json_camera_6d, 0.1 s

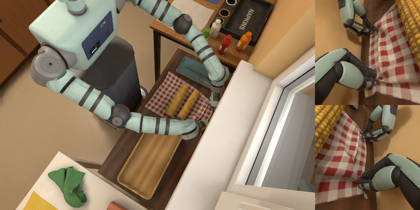R 219 119 988, 9 43 90, 86 -48 15, 0, tips 12 34 105, 19 42 105, 2 40 106. L 289 9 1027, 12 36 93, 2 -93 36, 0, tips 11 -30 105, 19 -39 105, 3 -40 106. Base. Camera 984, -1 -34 -94
{"right": {"position": [0.219, 0.119, 0.988], "rotation": [-0.496, -0.765, 0.411, 0.864, -0.482, 0.147], "gripper": 0.000, "thumb": [0.012, 0.034, 0.105], "index": [0.019, 0.042, 0.105], "middle": [0.002, 0.040, 0.106]}, "left": {"position": [0.289, 0.009, 1.027], "rotation": [-0.992, 0.025, 0.120, 0.019, -0.934, 0.357], "gripper": 0.000, "thumb": [0.011, -0.030, 0.105], "index": [0.019, -0.039, 0.105], "middle": [0.003, -0.040, 0.106]}, "base": [0.000, 0.000, 0.000]}

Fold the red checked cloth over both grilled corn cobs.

{"right": {"position": [0.216, 0.119, 0.986], "rotation": [-0.496, -0.764, 0.413, 0.864, -0.481, 0.150], "gripper": 0.000, "thumb": [0.015, 0.058, 0.095], "index": [0.016, 0.026, 0.098], "middle": [0.004, 0.032, 0.101]}, "left": {"position": [0.287, 0.007, 1.028], "rotation": [-0.992, 0.018, 0.124, 0.028, -0.934, 0.356], "gripper": 0.000, "thumb": [0.015, -0.053, 0.095], "index": [0.015, -0.025, 0.098], "middle": [0.004, -0.031, 0.101]}, "base": [0.000, 0.000, 0.000]}
